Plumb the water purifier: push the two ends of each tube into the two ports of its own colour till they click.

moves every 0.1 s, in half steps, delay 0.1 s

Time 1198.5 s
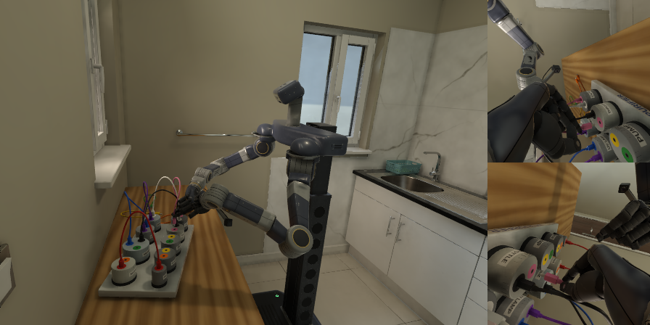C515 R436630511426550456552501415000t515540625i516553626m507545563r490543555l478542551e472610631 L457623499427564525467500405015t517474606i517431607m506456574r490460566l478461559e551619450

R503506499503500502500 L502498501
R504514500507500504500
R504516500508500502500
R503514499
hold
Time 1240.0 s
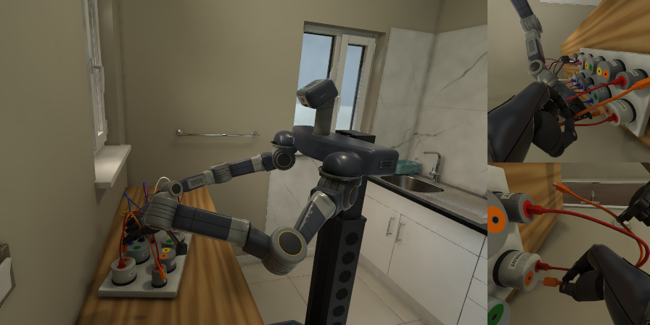C515 R409629454426561471529490405000t515538626i516554626m507544564r490543557l478541552e480596558 L432607432428564525468500405000t518462608i519447609m507455562r490456556l478458551e531591394

R501500503498500499500i502488496
R500508504497500494500t501516495i502487496r499500500
R500516504495500488500m500501499l500501499
R501518503496500491500t500514496i501489497m500501500
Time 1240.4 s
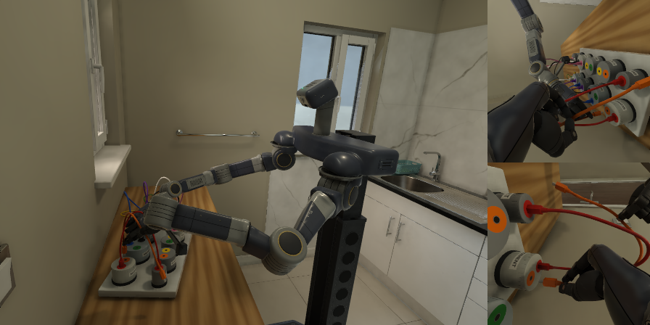C515 R408631455429564470528487405000t516538626i517554626m507544565r490542558l479541553e481599557 L432607432428564525468500405000t518462608i519447609m507455562r490456556l478458551e531591394

R502514501498500496500m500500501l500500501
Rr500500501
hold
hold
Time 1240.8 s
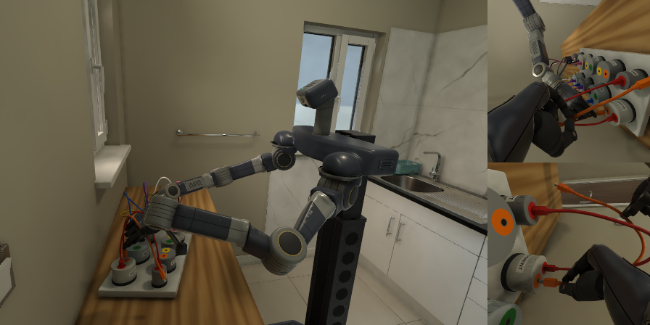C515 R408633455430565469528486405000t515537626i516554626m507544566r490542559l478541553e481600556 L432607432428564525468500405000t518462608i519448609m507455562r490456556l478458551e531591394

hold
R502502501500500496500
R502506501502500492500
R502510501
R503512502
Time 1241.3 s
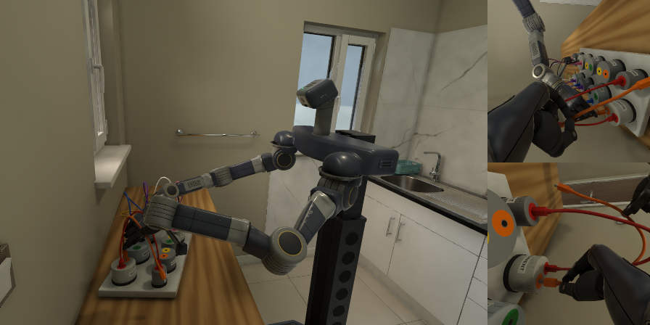C515 R408635455432567470528486405000t515537626i516554626m507544566r490542559l478541554e481600555 L432607432428564525468500405000t518462608i519448609m507455562r490456556l478458551e531591394

R503510502501500498500
Rm500500501r500500501
Rl501500501 L502500501
Rm500500502l501499501
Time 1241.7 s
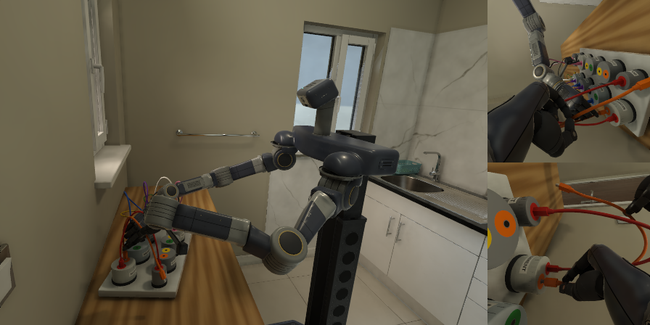C515 R408635455433568470528486405000t515538626i516554626m507544567r490542559l478541554e481600555 L432607432428564525468500405000t518462608i519448609m507455562r490456556l478458551e531591394

R503508502r500499501
R502514504m500500502r500499501l500499501
R501520505
R501524505r500500501
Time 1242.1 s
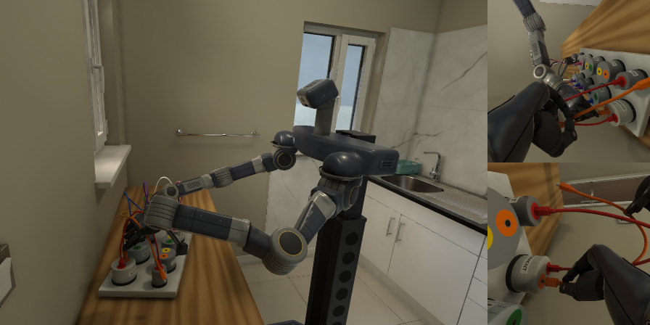C515 R408636455433567470528485405000t514538626i516554626m507544569r490541561l478540555e482601555 L432607432428564525468500405000t518462608i519448609m507455562r490456556l478458551e531592394

R502526504
R502524504501500498500l501500501
hold
hold
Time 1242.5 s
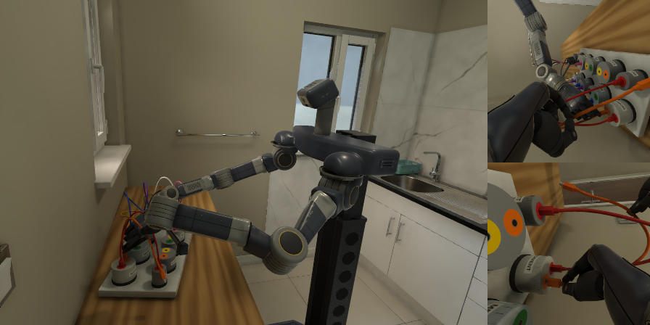C515 R408638455432567470528485405000t509539625i516554626m507544569r490541561l479539556e482602554 L432607432427564525468500405000t518462608i519448609m507455562r490456556l478458551e531591394

hold
R501524505
R500534507e503508495
R501538510
R498540515
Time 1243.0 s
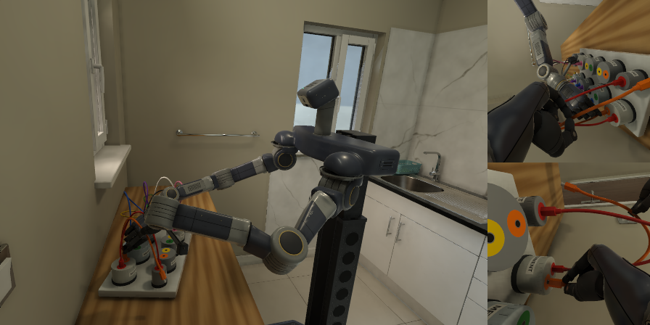C515 R409639455432567469528484405000t505540624i516554626m507544569r490541562l479539556e482603555 L432607432427564525468500405000t518462608i519448609m507455562r490456556l478458551e531592394

R494540518
R491540523
hold
hold
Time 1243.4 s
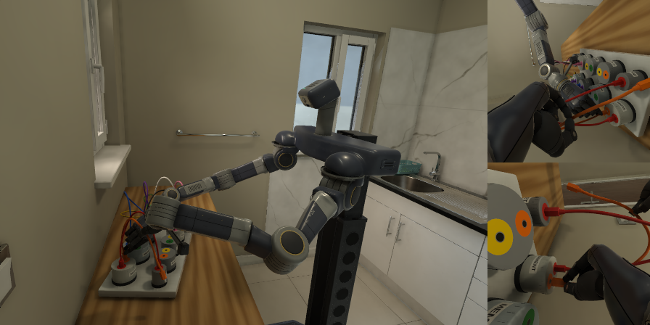C515 R409639457432566468528484406000t510543625i516557627m507544569r490541562l479539556e483605555 L433607432427564525468500405000t518462608i519448609m507455562r490456556l478458551e531591394

R492538514
hold
R493534512
R497516505t504502499i501491498m500499502r500500501l500500501
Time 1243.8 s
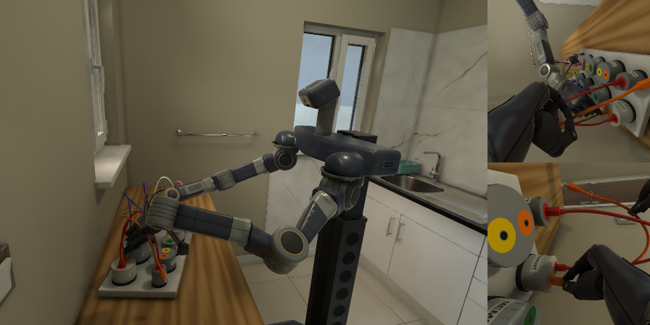C515 R409639457432566468528483406000t511544624i516557627m507544569r490541562l479539556e483605556 L433607432427564525468500405000t518462608i519448609m507455562r490456556l478458551e531591394

R501496498t504492500i500501499m500499504r500500502l500500502
R501494498t503485500i499511500m499500505r500499503
R501496503t502485500i499511499r500499503l500500502
R501494503503502506500i499512497r500500502l500500502
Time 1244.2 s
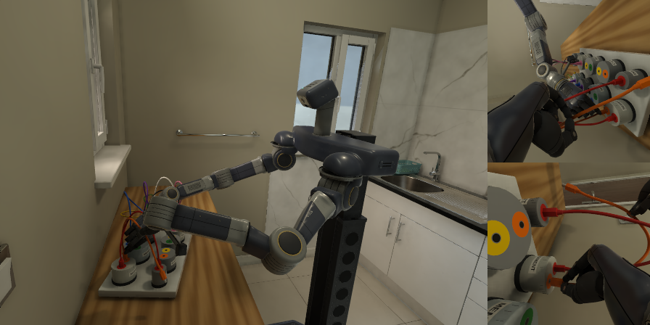C515 R409639456433568470528485405000t515538624i516558627m507543573r490541564l479539558e482603556 L431608432428565525468500405000t518462608i519448609m507455562r490456556l478458551e531592394

R501492498505502515500t500496500i500507496r500500502
R500492496509502521500i500502499r500500501
R498492496509502524500i500499501
R499492495508502523500i500497502e492482498
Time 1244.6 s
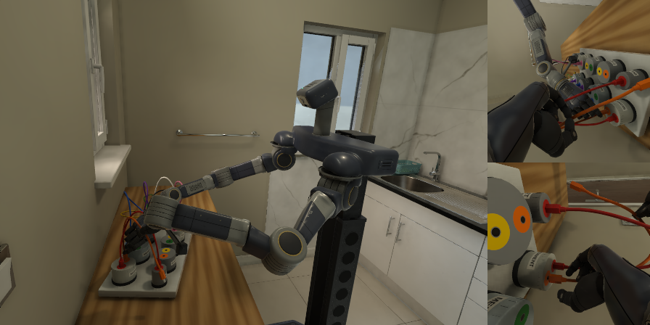C515 R408638456425561474528493404014t515527625i515569624m506544574r490540566l478539560e481600557 L432607432428564525468500405000t518462608i519448609m507455562r490456556l478458551e531592394

R499494495506500517500e493482496
R501496498503500511500
hold
R503498502500500500500
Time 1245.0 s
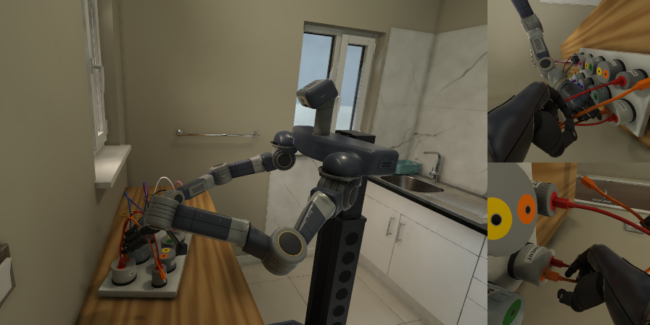C515 R407636455419554476528500404012t515528625i515566626m506544574r490540566l478539560e480597557 L432607432428564525468500405000t518462608i519448609m507455562r490456556l478458551e531592394

hold
hold
R508502498t500505500i500495500
R514504496i500494500
